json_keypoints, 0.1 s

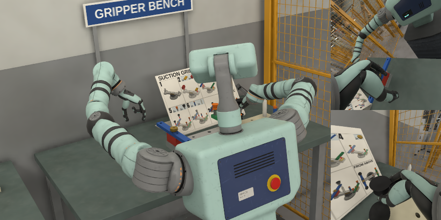R 690 -540 100, 66 26 -71, 37 -93 0, 12, tips 13 26 104, 17 52 105, 3 50 105. L 570 58 234, 0 0 -100, 51 86 0, 31, tips 13 -9 104, 13 -70 105, 6 -37 62. Base. Camera -849 682 845, 83 -44 -36, -49 -87 -7
{"right": {"points": [610.6, -570.7, 185.1, 683.9, -525.1, 100.3, 695.6, -554.9, 100.4], "thumb": [12.7, 26.4, 103.8], "index": [16.7, 52.0, 104.7], "middle": [3.3, 49.9, 105.0]}, "left": {"points": [570.4, 57.6, 354.3, 583.0, 79.8, 234.2, 556.8, 35.8, 234.3], "thumb": [13.0, -9.3, 104.1], "index": [12.7, -69.6, 105.3], "middle": [5.7, -36.7, 61.7]}, "base": [0.0, 0.0, 0.000]}

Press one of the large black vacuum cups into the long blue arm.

{"right": {"points": [628.2, -532.0, 203.1, 699.5, -483.7, 118.9, 708.7, -501.4, 118.9], "thumb": [14.9, 46.1, 96.5], "index": [16.8, 40.9, 101.0], "middle": [3.7, 43.3, 102.4]}, "left": {"points": [570.9, 57.5, 354.0, 583.5, 79.6, 234.0, 557.3, 35.6, 234.1], "thumb": [13.5, -9.1, 104.1], "index": [12.8, -70.0, 105.5], "middle": [5.7, -36.7, 61.8]}}
